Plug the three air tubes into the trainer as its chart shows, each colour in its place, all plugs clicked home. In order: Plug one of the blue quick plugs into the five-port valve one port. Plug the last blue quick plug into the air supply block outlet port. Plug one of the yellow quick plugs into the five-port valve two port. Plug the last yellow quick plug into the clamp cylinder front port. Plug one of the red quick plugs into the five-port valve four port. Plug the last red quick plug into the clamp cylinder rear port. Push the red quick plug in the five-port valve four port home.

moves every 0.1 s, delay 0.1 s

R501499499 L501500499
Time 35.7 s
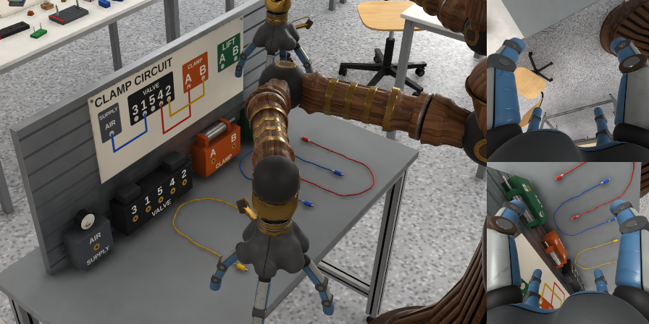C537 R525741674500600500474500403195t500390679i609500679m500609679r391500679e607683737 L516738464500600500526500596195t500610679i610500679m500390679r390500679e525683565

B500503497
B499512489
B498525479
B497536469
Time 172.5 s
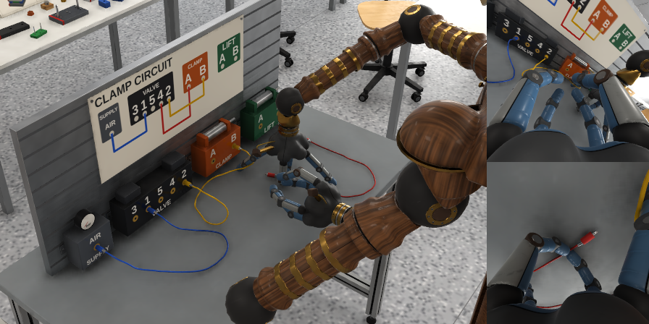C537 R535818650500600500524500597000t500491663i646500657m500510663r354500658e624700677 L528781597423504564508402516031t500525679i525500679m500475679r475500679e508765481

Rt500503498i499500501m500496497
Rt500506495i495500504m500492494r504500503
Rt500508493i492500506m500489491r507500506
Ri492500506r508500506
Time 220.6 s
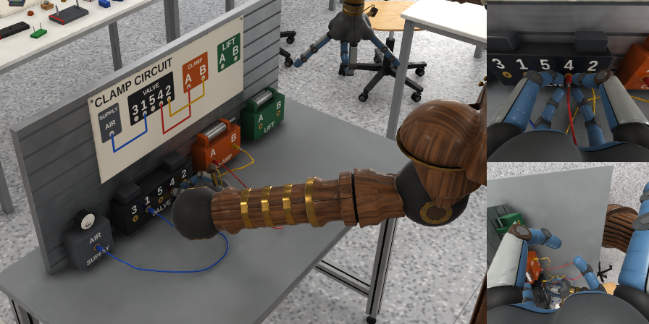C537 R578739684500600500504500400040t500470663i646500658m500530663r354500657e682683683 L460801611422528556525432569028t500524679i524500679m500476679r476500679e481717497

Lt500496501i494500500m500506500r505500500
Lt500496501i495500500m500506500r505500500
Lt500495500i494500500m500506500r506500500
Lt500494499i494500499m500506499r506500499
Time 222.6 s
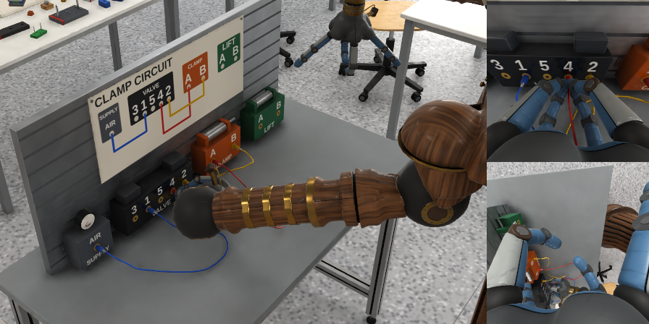C537 R578739684500600500504500400040t500470663i646500658m500530663r354500657e682683683 L459801612422528556525432569000t500508678i507498679m500489680r486500679e482717497

L496500501t500488493i481502488m500522487r520500488
L499499499t500487492i480502487m500523486r521500487
L501499497i479502487m500524485r522500487
L503499496t500486491i478502485m500525484r524500485
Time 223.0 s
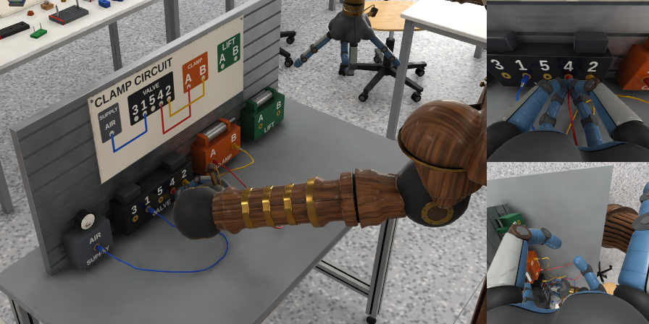C537 R578740684500600500504500400040t500470663i646500658m500530663r354500657e682683683 L459801612422528556525432569000t500508678i507498679m500489680r486500679e481717497

Lt500485490i477501484m500526483
Lt500484489i476501483m500527482r526500483
Lt500483489i475501482m500528481
Li474501481m500529480r528499481
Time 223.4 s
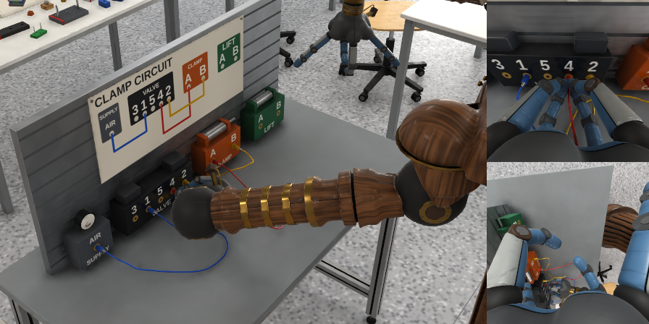C537 R578739684500600500504500400040t500470663i646500658m500530663r354500657e682683683 L459801612422528556525432569000t500509678i507499679m500490680r486501679e481717497

Li475501482m500528481r527499482
L503499497t500494494i488501490m500515488r515499489
L507498494t500509499i509501497m500492498r497499496
L516493488t500517501i521501502m500479502r486499500
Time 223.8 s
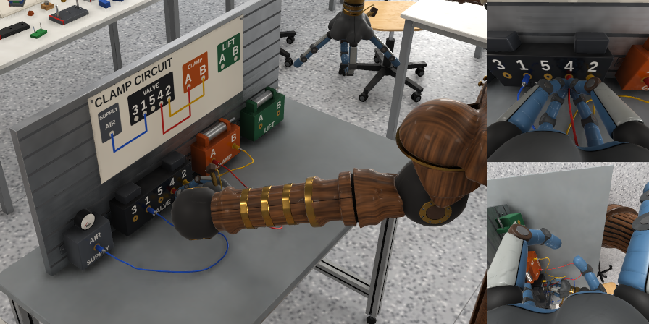C537 R578739684500600500504500400040t500470663i646500658m500530663r354500657e682683683 L459801611422528556525432569000t500510678i507500678m501490679r486501679e481717497

L525485481t500518502i523499502m499480501r484498501
L529472476i515500503m500487501
L531461475t500504500m500497499r495500501
L532454474i501500500
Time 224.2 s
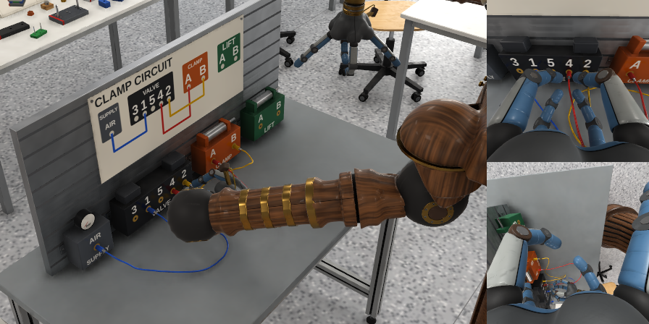C537 R578739684500600500504500400040t500470663i646500658m500530663r354500657e682683683 L472790602422528556525432569037t500528679i528500679m500472679r471500679e479711490

L532452473
L534452473r501500500
L533455474
L528463477
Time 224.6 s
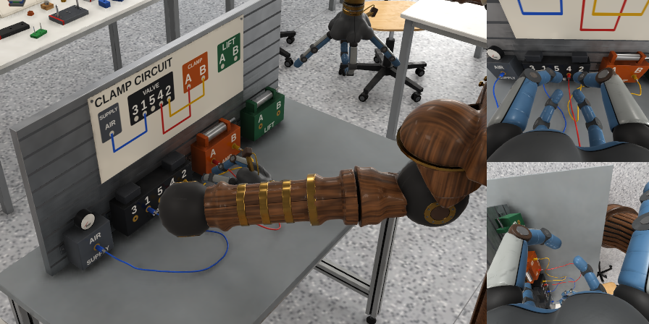C537 R578739684500600500504500400040t500470663i646500658m500530663r354500657e682683683 L485772592423529557525432569036t500528679i528500679m500472679r472500679e477704485

L520473483
L510485491
hold
hold
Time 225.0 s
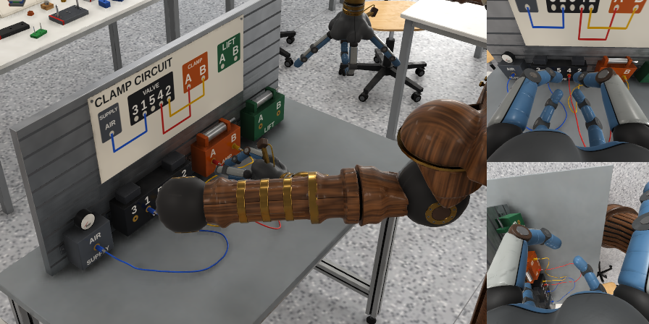C537 R578739684500600500504500400040t500470663i646500658m500530663r354500657e682683683 L492762586422528556525432569036t500528679i528500679m500472679r472500679e476699483

hold
L501499498500500500500
hold
hold
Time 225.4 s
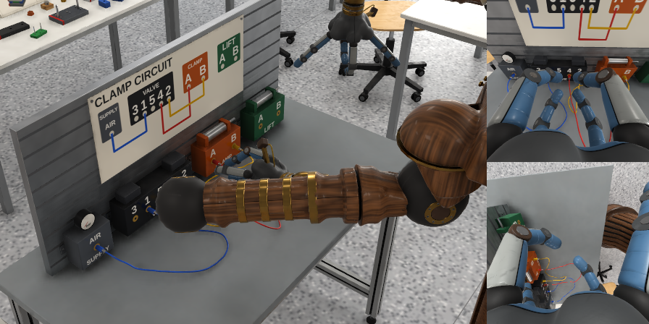C537 R578739684500600500504500400040t500470663i646500658m500530663r354500657e682683683 L492763586422528556525432569036t500528679i528500679m500472679r472500679e476699484

hold
hold
hold
hold
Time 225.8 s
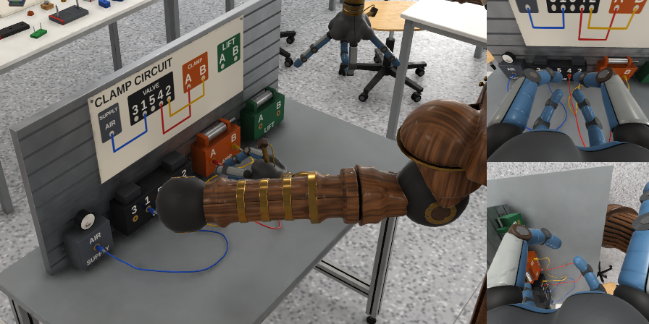C537 R578739684500600500504500400040t500470663i646500658m500530663r354500657e682683683 L492763586422528556525432569036t500528679i528500679m500472679r472500679e476699484

hold
hold
hold
hold
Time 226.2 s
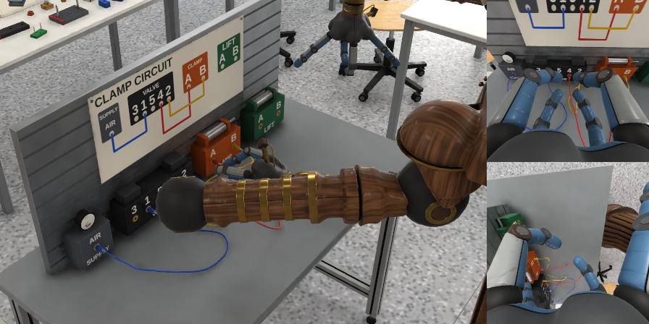C537 R578739684500600500504500400040t500470663i646500658m500530663r354500657e682683683 L492763586422528556525432569036t500528679i528500679m500472679r472500679e476699484

done
